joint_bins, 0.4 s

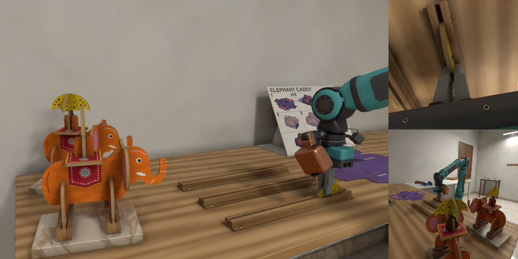R joints 0 -19 132 0 67 -81, 430 -2 38, 0 0 -100, -99 16 0, 5. Camera 19 754 348, 77 -60 -20, -61 -79 2

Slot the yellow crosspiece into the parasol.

128 126 124 128 134 127 1
